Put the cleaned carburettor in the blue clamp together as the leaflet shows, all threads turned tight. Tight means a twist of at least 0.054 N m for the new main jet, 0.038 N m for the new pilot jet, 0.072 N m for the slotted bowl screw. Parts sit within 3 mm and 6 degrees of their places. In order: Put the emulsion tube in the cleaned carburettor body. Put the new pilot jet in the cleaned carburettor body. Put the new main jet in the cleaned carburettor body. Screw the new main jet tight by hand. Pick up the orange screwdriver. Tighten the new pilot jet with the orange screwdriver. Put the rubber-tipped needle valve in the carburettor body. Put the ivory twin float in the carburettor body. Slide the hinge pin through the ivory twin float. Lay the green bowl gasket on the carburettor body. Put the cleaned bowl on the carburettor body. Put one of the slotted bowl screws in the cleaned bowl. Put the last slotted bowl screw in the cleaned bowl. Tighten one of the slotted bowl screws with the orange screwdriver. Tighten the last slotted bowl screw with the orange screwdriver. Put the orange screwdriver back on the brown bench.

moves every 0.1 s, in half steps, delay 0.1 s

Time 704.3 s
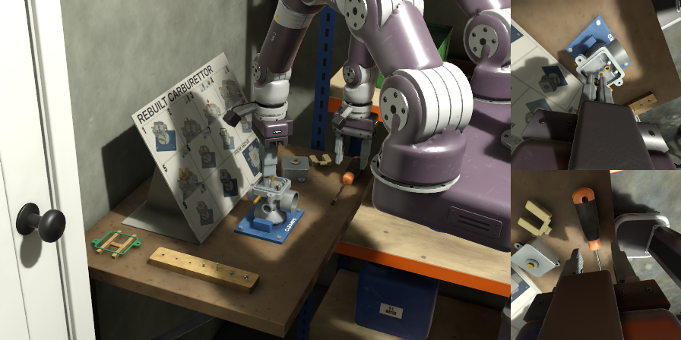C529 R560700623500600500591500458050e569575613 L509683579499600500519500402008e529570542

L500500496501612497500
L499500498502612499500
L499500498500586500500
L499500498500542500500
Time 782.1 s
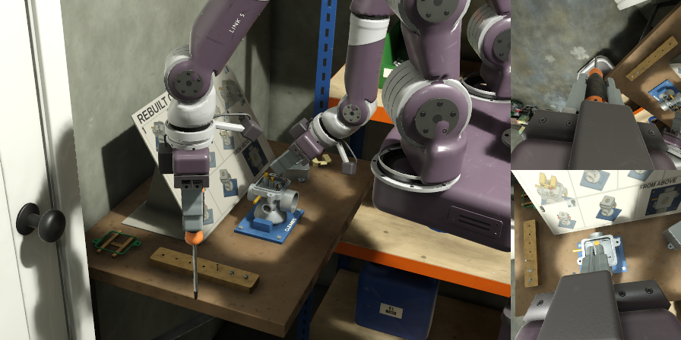C529 R513680576437573527540500592003e561570560 L477646473500600500492500600033e522535476

R500518504
R501514504
R503506501
R504506500
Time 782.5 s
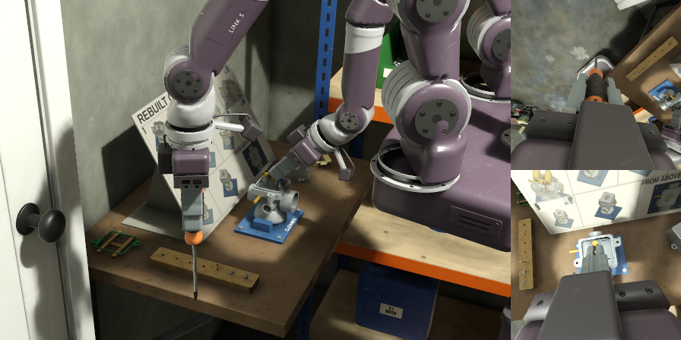C529 R512683577437573527540500592003e560573560 L477646473500600500492500600033e522535476

R503508501
hold
hold
hold
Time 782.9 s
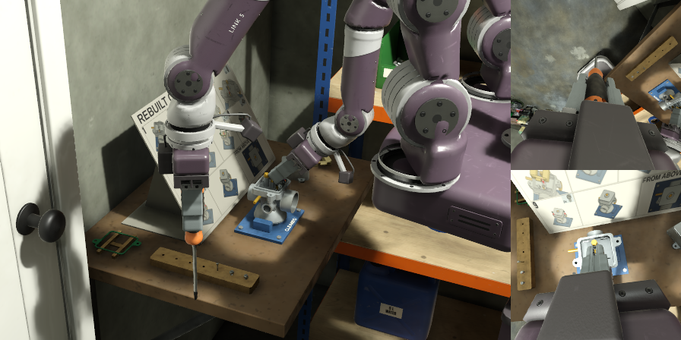C529 R512684577437573527540500592003e559574560 L477646473500600500492500600033e522535476

R504498499500500500510
R504498499500500500509
R503498501
hold
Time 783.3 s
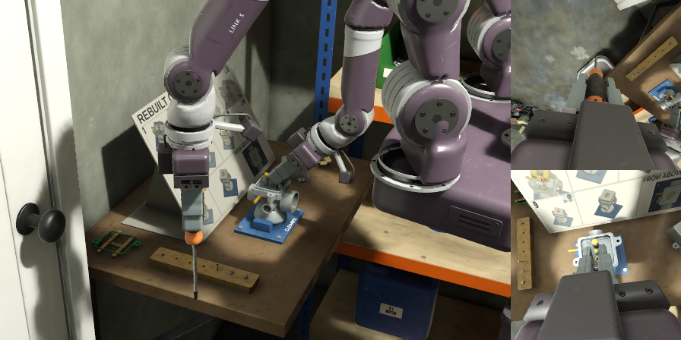C529 R512684577438573527540500592012e559574560 L477646473500600500492500600033e522535476

hold
hold
R505494502503500507500
R506492504507500517500
R509494507509500522500
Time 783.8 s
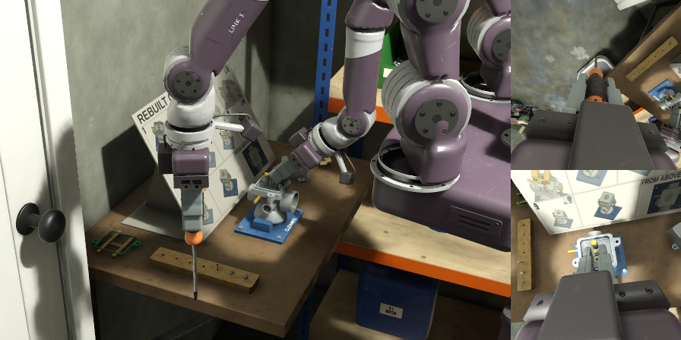C529 R512683577435570528540500592012e559574560 L477646473500600500492500600033e522535476

R512496508510500524500
R509500505507500517500
R505506502
R502506499501500502500
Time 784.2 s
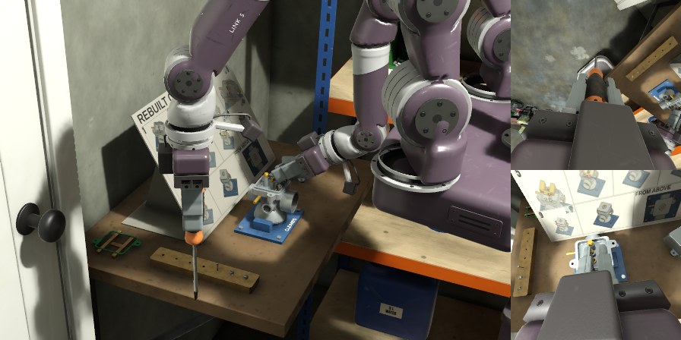C529 R514684578426559532540500592012e560581559 L477646473500600500492500600033e522535476

R502504499
hold
hold
R503500503
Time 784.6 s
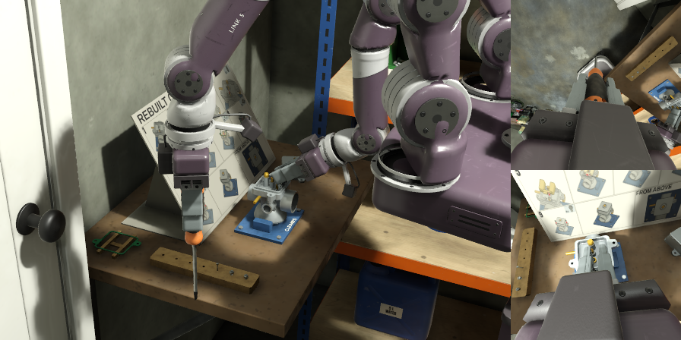C529 R513684578426559532540500592012e560582559 L477646473500600500492500600033e522535476

hold
R503500503
hold
R503498501
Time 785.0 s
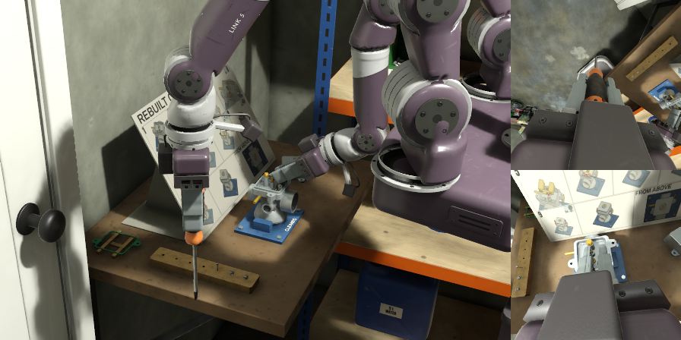C529 R513684579426559532540500592012e560582560 L477646473500600500492500600033e522535476

R503494501
R503492501
R503492501
hold
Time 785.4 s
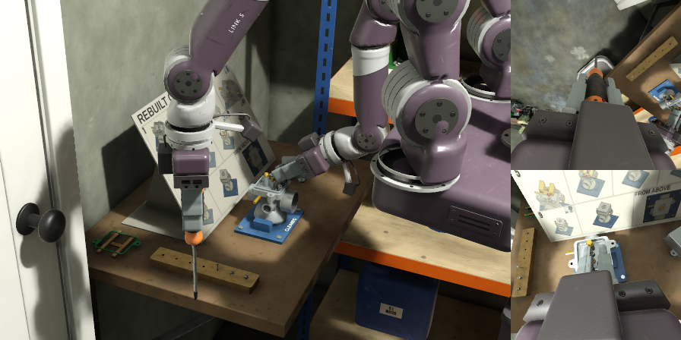C529 R514683579426559532540500592012e560581560 L477646473500600500492500600033e522535476

R503496501
hold
hold
R502502499
R501504497
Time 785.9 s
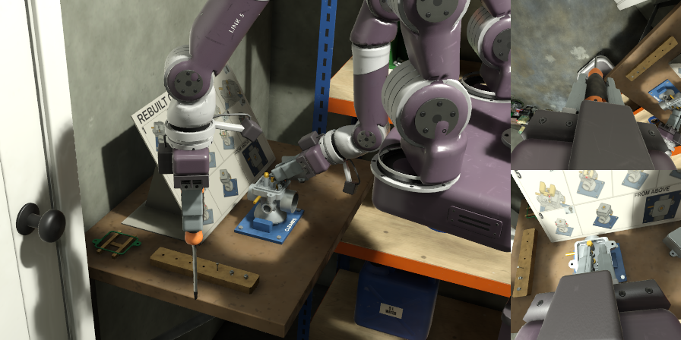C529 R514683579426559532540500592012e560581560 L477646473500600500492500600033e522535476

R501504497
R502504499
hold
hold
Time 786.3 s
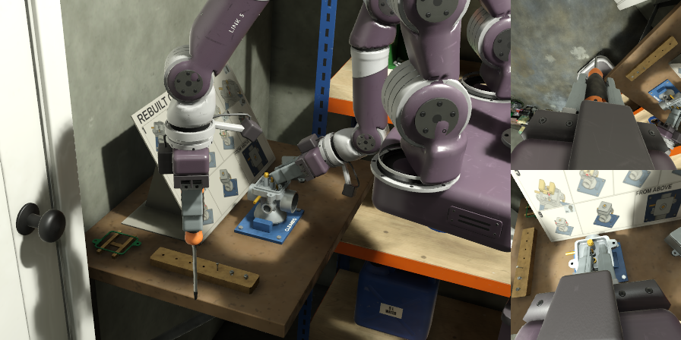C529 R513684578426559532540500592012e560582559 L477646473500600500492500600033e522535476

hold
R503500503
hold
hold
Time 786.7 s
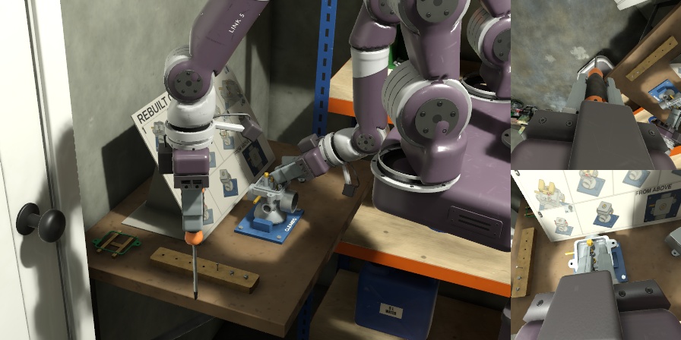C529 R513684579426559532540500592012e560582560 L477646473500600500492500600033e522535476

hold
R503498501
R503496501
R503494501
R503492501
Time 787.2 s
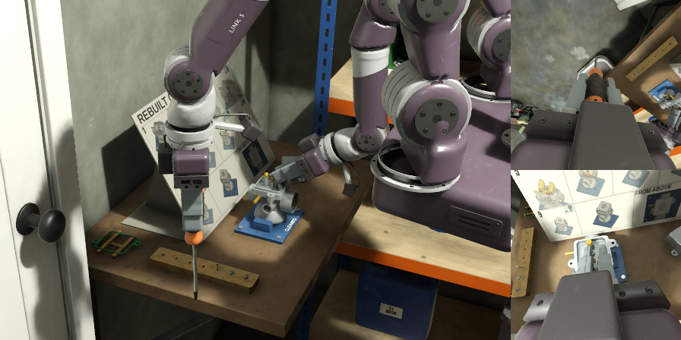C529 R514684579426559532540500592012e560582560 L477646473500600500492500600033e522536476

R503492501
R503494501
hold
hold
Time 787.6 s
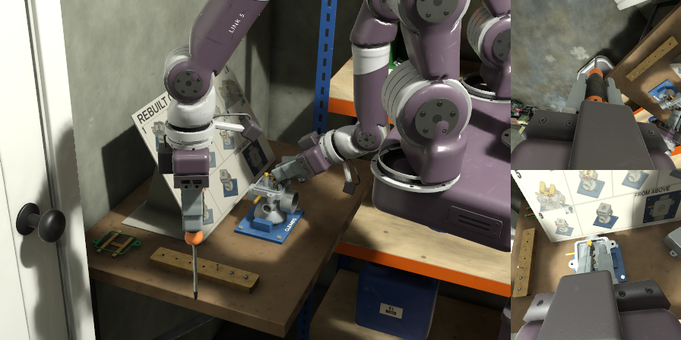C529 R514683579426559532540500592012e560581560 L477646473500600500492500600033e522535476

R502500499
R502502499
R502502499
R504502499
R504504499
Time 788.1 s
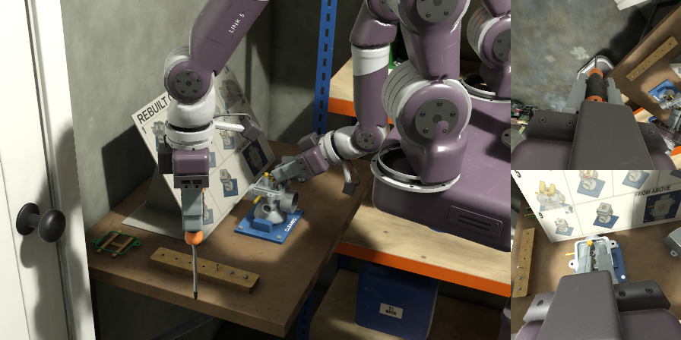C529 R513683579426559532540500592012e560581560 L477646473500600500492500600033e522535476

hold
R503502501
R503500501
hold
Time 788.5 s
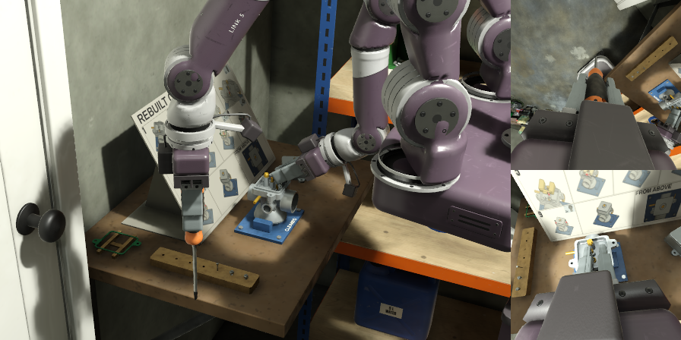C529 R513684578426559532540500592012e560582559 L477646473500600500492500600033e522535476

hold
R501498504
hold
hold
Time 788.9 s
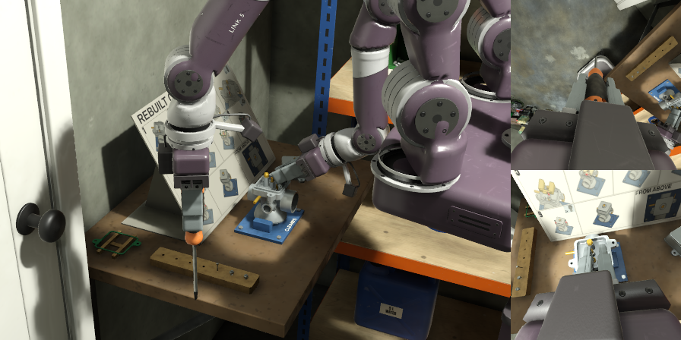C529 R513684579426559532540500592012e560582560 L477646473500600500492500600033e522535476

hold
hold
R503494501
R503492501
R503492501
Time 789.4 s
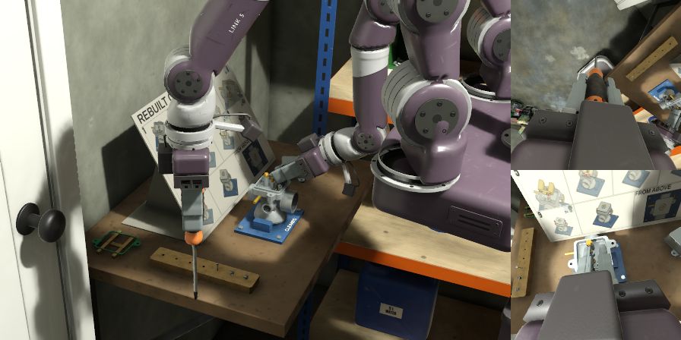C529 R513684579426559532540500592012e560582560 L477646473500600500492500600033e522535476

R502494499
hold
hold
R503498501
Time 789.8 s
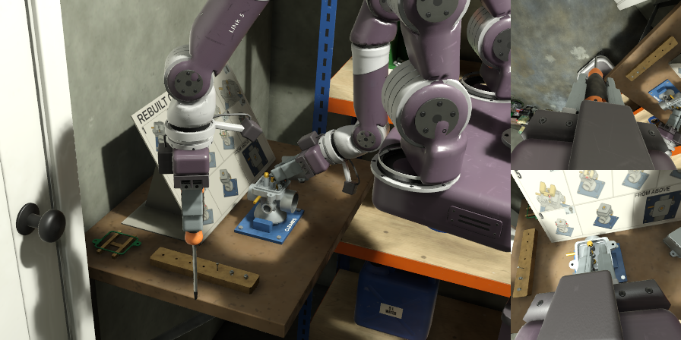C529 R513683579426559532540500592012e560581560 L477646473500600500492500600033e522535476

hold
R503500501
R504502499
R504502499
R504502499
R502504499
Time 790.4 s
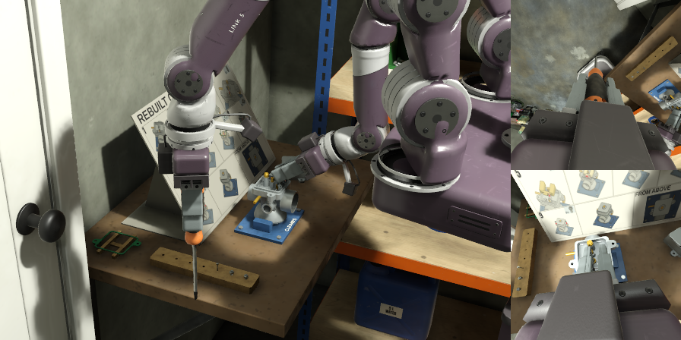C529 R513683579426559532540500592012e560581559 L477646473500600500492500600033e522535476

R502504499
hold
hold
hold
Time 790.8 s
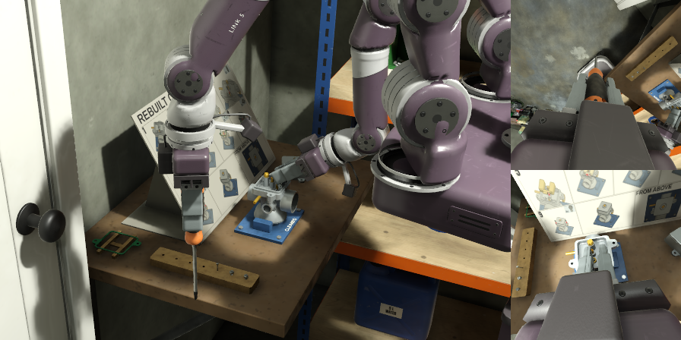C529 R513684578426559532540500592012e560582559 L477646473500600500492500600033e522535476

R503500503
hold
R501500504
hold
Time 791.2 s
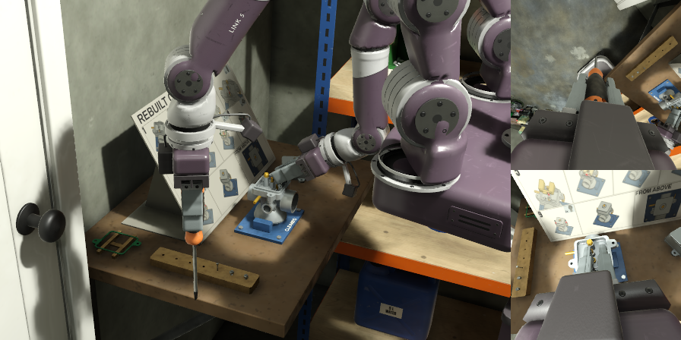C529 R513684579426559532540500592012e560582560 L477646473500600500492500600033e522535476

hold
R503498501
R503494501
R503492501
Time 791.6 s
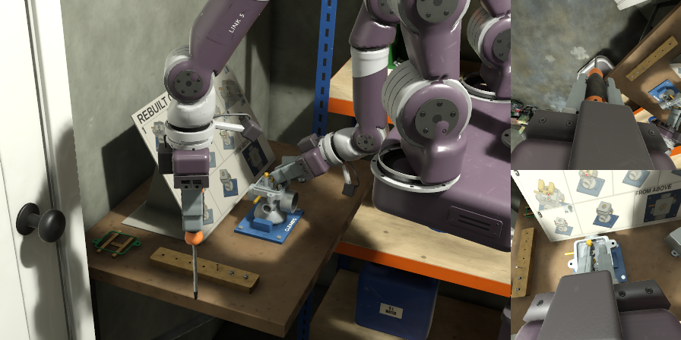C529 R513684579426559532540500592012e560582560 L477646473500600500492500600033e522536476

R503490501
hold
hold
hold
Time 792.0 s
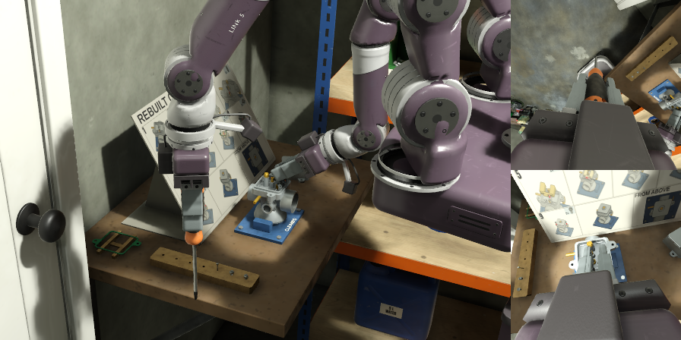C529 R513683579426559532540500592012e560581560 L477646473500600500492500600033e522535476

R503500501
R503502501
R504502499
R504504499
hold
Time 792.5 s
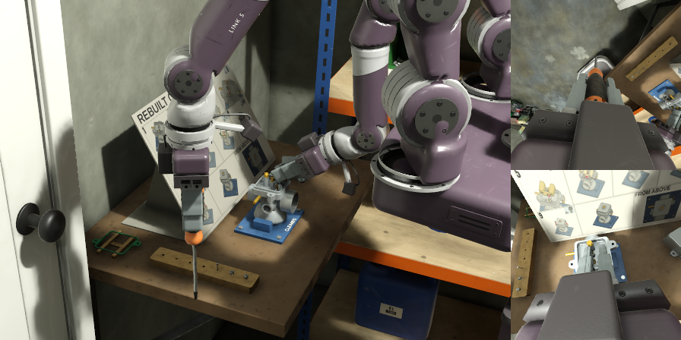C529 R513683579426559532540500592012e560581560 L477646473500600500492500600033e522535476

R503502501
R503502501
hold
hold
hold
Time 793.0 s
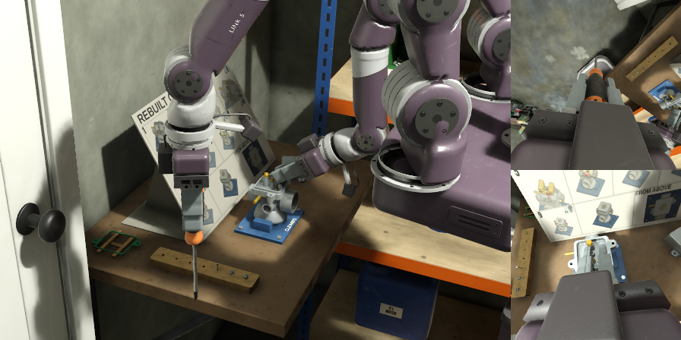C529 R513684579426559532540500592012e560582560 L477646473500600500492500600033e522535476

R501500502
hold
R503498501
R503494501
R503492501
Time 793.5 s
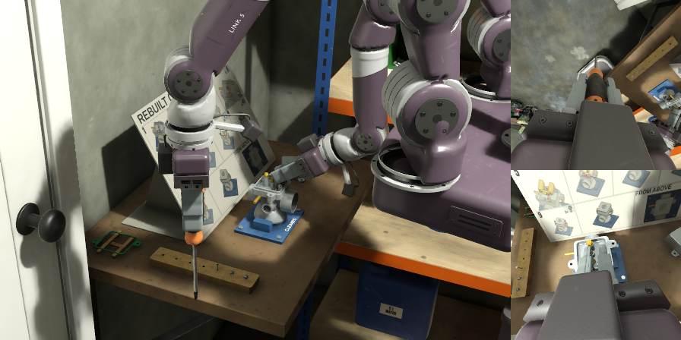C529 R513684579426559532540500592012e560582560 L477646473500600500492500600033e522536476

R503490501
hold
hold
hold
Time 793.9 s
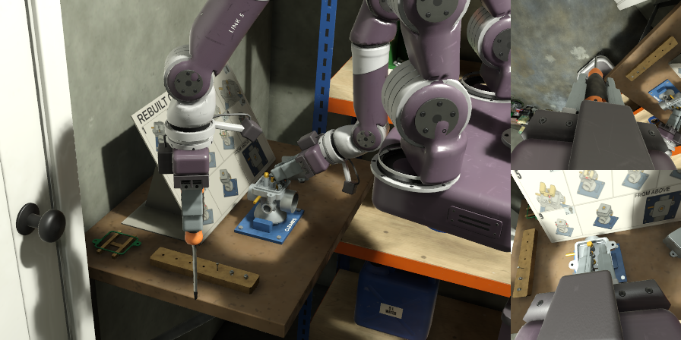C529 R513683579426559532540500592012e560581560 L477646473500600500492500600033e522535476

R503486501
R504472505500502500540
R512462523495508493540
R521458548490516485540
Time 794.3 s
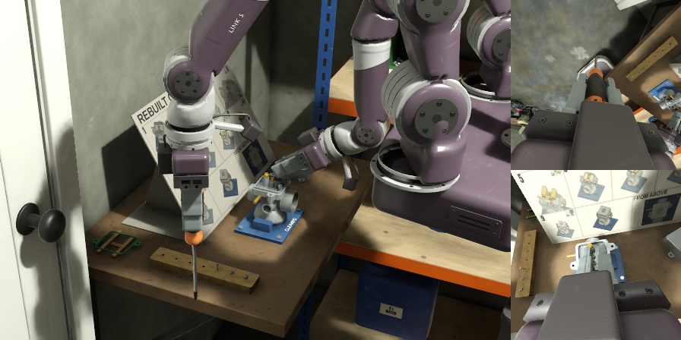C529 R514679580427560533541500591033e562574561 L477646473500600500492500600033e522536476

R534470575485524478523
R542488593479532474500
R542510595472532474500
R543530591467528477500
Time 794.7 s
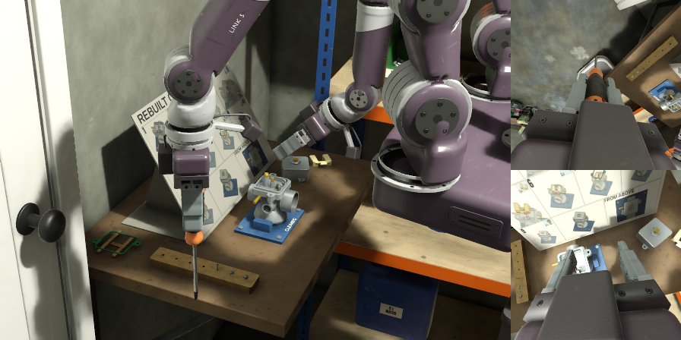C529 R520674594442573536555503583071e566564570 L477646473500600500492500600033e522536476

R545540590465530477500
R545544585468532478500
R546548587471534477500
R546550587474536474500
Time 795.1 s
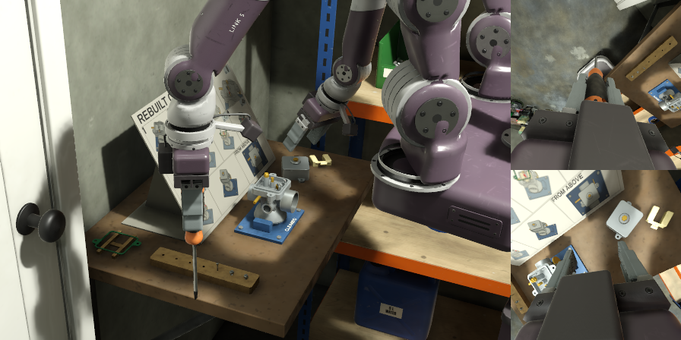C529 R530684616466591524576512564071e568567592 L477646473500600500492500600033e522535476

R543552586477536475500
R542552584478534477500
R544548582478532477500
R538544573480530478500
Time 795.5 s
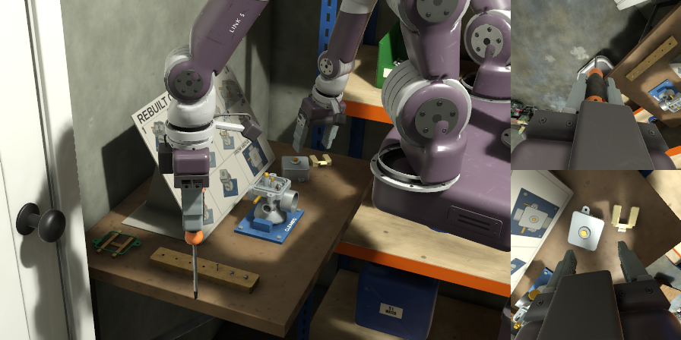C529 R539695635488599512591506540071e568579607 L477646473500600500492500600033e522535476

R529536557483524485500
R520526539486516491500
R510512520494508496500
hold
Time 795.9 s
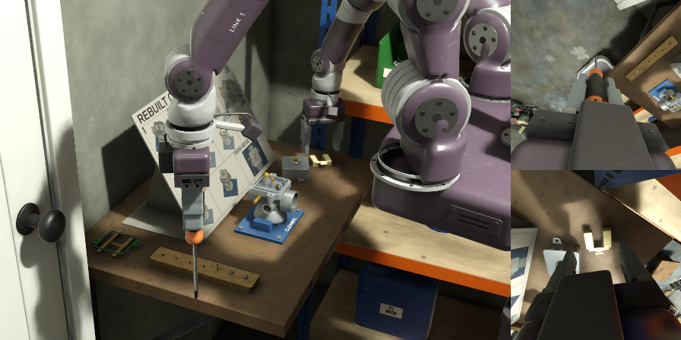C529 R545703647500600500597500525071e569589615 L477646473500600500492500600033e522535476

R501498497
R501498497500500500500
hold
hold
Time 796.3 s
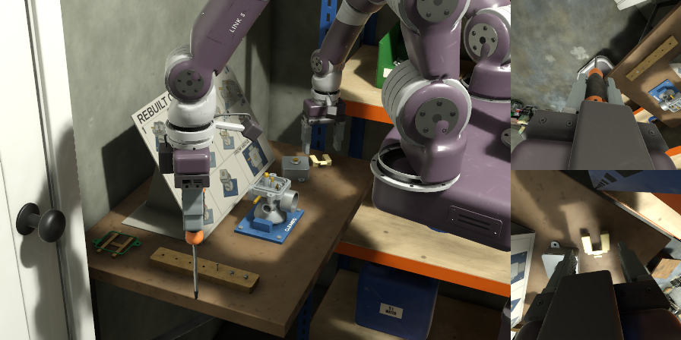C529 R545702647500600500597500525071e569589615 L477646473500600500492500600033e522535476

hold
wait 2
R499500498
hold
hold
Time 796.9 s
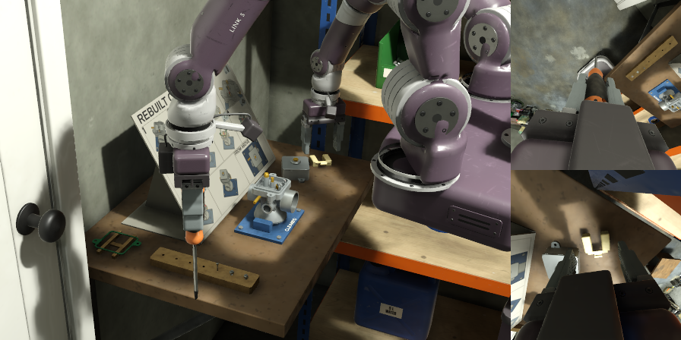C529 R544703647500600500597500525071e569589615 L477646473500600500492500600033e522535476

hold
R503514503500504500497
R506528504500510500500
R503530503501508502497
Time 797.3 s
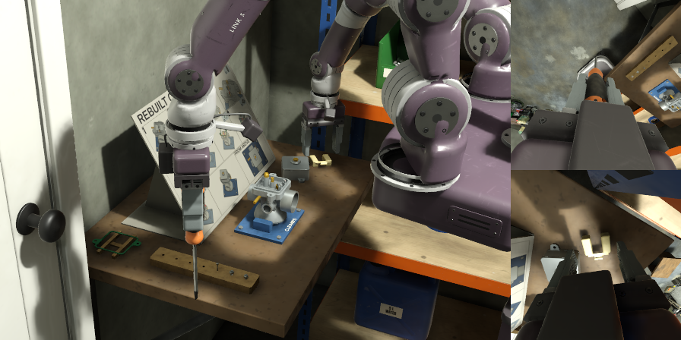C529 R544705647500600500598501521068e569592615 L477646473500600500492500600033e522535476

R506534498
R507536497500500496497
hold
R509534496501500491497
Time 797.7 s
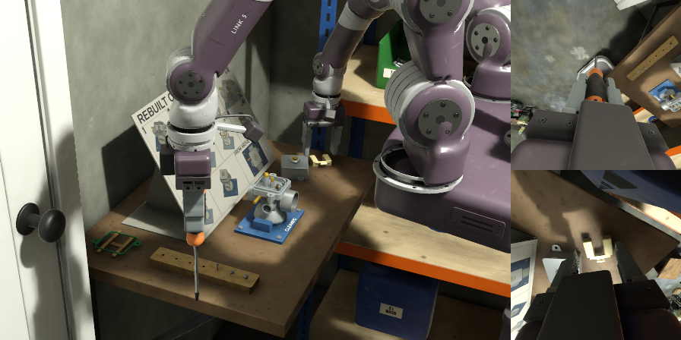C529 R544705648496600500598504520062e570593616 L478646472500600500492500600033e522535476

hold
R512534497503500490497
hold
R513534495502500488497
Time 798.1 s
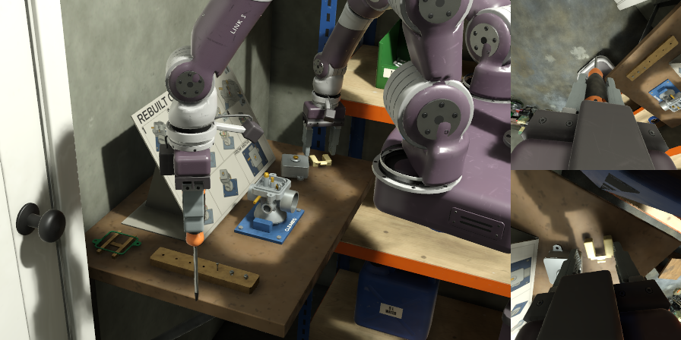C529 R543705648495600499598505520057e570593616 L478646472500600500492500600033e522536476

hold
R513534495502500488497
hold
R515534494502500488497
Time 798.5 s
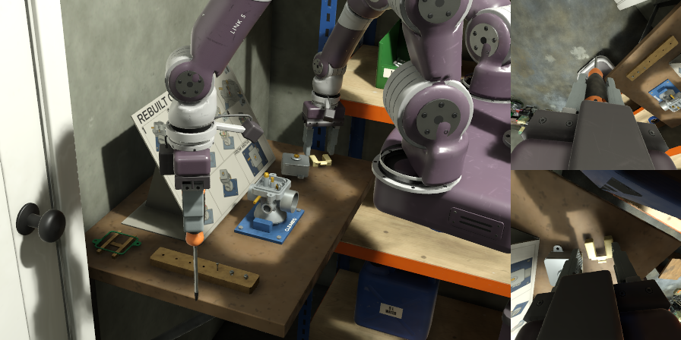C529 R543705648495600499598505520052e570593616 L478646472500600500492500600033e522535476

hold
R515534494502500488497
hold
R516534491502500488497
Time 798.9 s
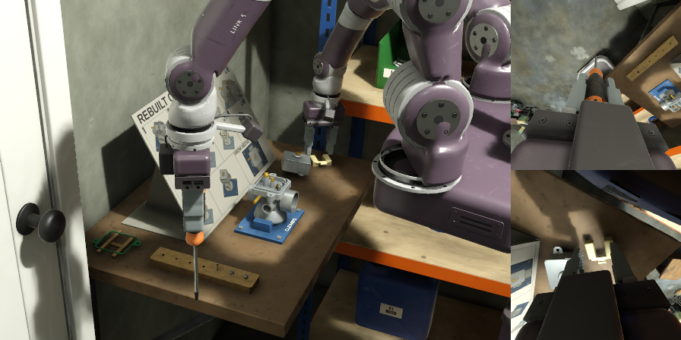C529 R543705649495600500598505520046e570593616 L478646472500600500492500600033e522535476

hold
R513534488499498487497
hold
R509534486500500489497
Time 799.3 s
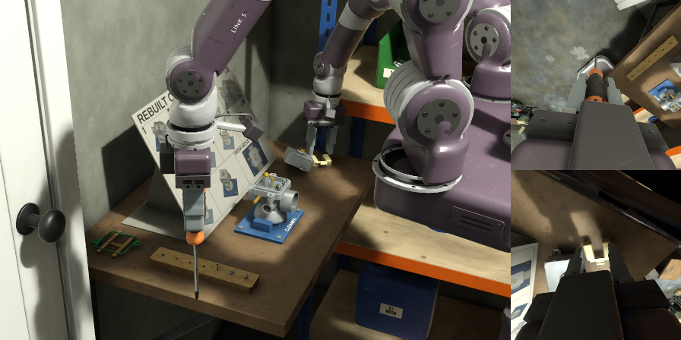C529 R544705649496600500598504520040e570593616 L478646472500600500492500600033e522536476

hold
R500500500500500500500
hold
hold
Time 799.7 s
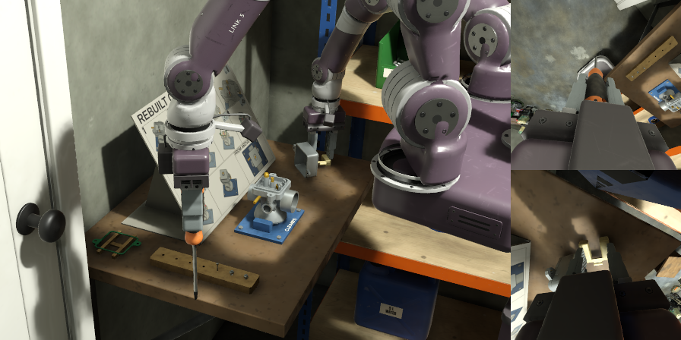C529 R545708647498600499598502519037e569594616 L477646473500600500492500600033e522536476

hold
hold
R502492499 L502500499
R503480501
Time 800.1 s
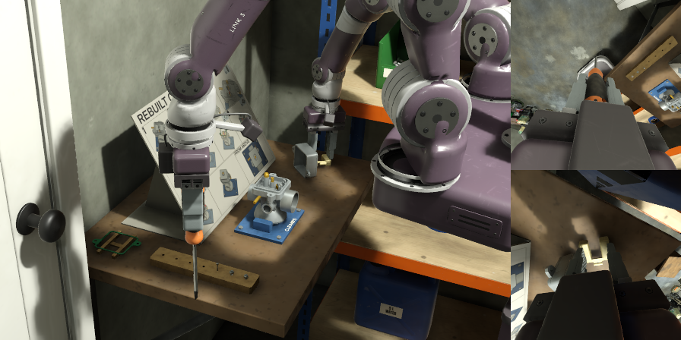C529 R545708647499600499598502519037e569594616 L477646473500600500492500600033e523535476

R503464501
R504454500
R504452500
R502454499498496501540
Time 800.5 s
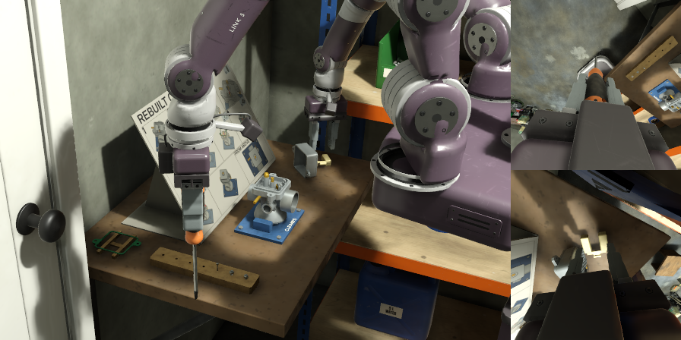C529 R545699648498600499598502519037e571586615 L477646473500600500492500600033e522535476

R500460496498476505540
R499470492500454511540
R497484488500434515519
R496494484501420519500
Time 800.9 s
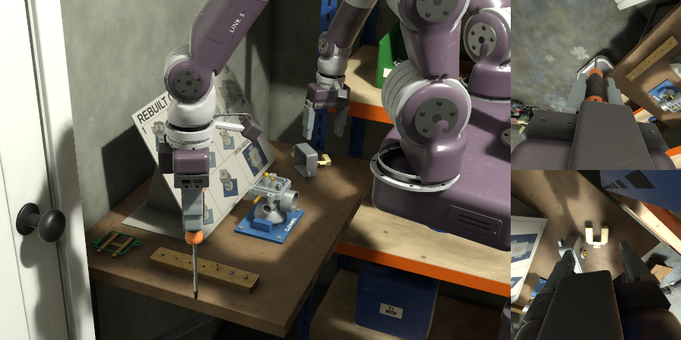C529 R545692647493600498590508543077e572580614 L477646473500600500492500600033e522535476

R493500483504414522500
R494500485506414521500
R497500486513416512500
R499500487523418504500
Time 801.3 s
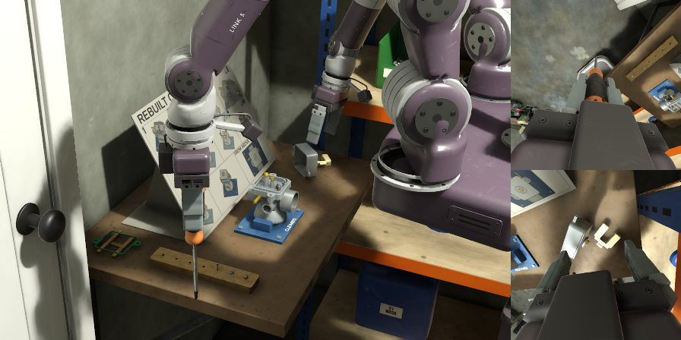C529 R543692643481598493544514589092e576580614 L477646473500600500492500600033e522535476

R500500489525420498500
R499500487522426500500
R497500486508440514500
R495498487491456527500
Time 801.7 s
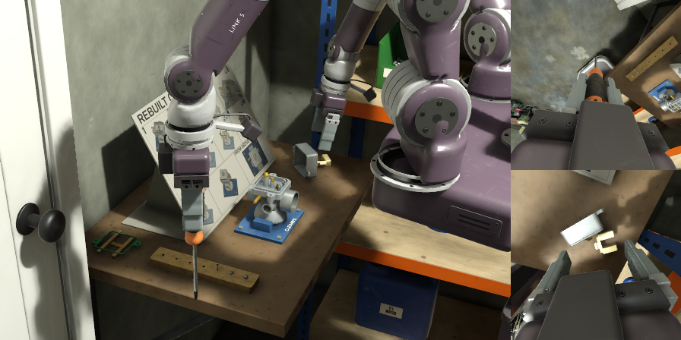C529 R543692641481598499487498599092e576579609 L477646473500600500492500600033e522535476

R494498491489466530500
R495496493491474525500
R498496494495486515500
hold
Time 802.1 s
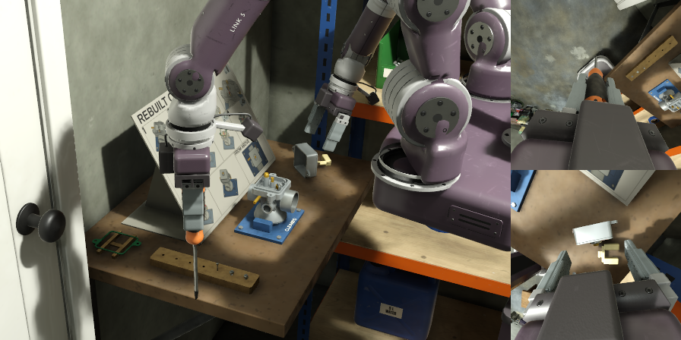C529 R541692639465592486464500593092e582584611 L478646473500600500492500600033e522536476

hold
hold
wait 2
R502500499
R504500499
